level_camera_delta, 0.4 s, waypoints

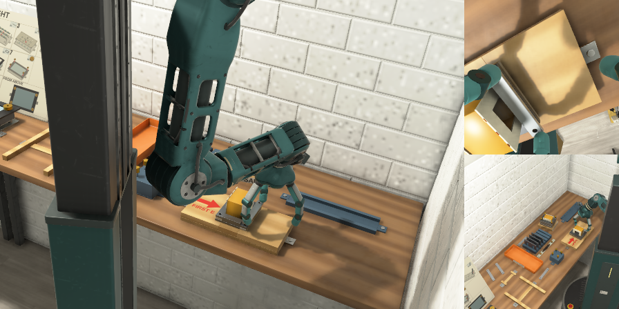R 151 729 963, -1 100 0, 13 0 -99, 103, tips 0 -52 153, 60 34 153, -50 29 153. Base. Camera 794, 5 52 85, 100 -9 0

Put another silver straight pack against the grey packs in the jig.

R497509503500499501485t500517497i500500500m519489498 B500500500
